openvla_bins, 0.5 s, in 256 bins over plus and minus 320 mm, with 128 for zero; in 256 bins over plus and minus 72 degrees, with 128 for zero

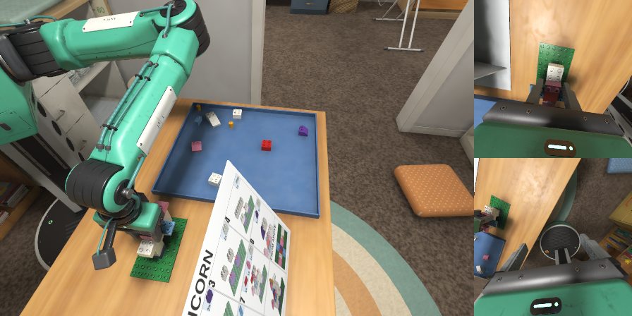R -495 95 328, 3 64 77, -87 39 -29, 110. L -200 169 538, 3 61 79, -99 -10 12, 41. Base. Camera 1398, -3 -64 -77

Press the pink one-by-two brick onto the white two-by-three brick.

128 128 128 128 128 128 255 128 124 123 128 128 128 89 128 128 128
